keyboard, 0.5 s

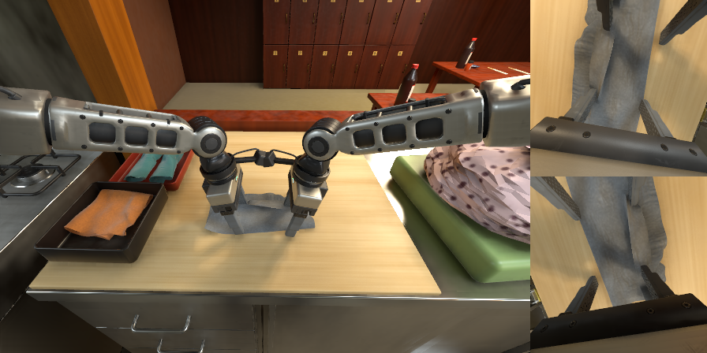R 57 400 337, -21 98 1, 3 -1 100, 76. L -58 399 342, 22 97 0, -3 1 -100, 76. Base. Head 0 40. Camera 415, 0 64 77, 100 0 0

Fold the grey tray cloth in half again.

R> d8 r26 s1 e1 z4 L> a1 r24 w1 q4 j1 x10
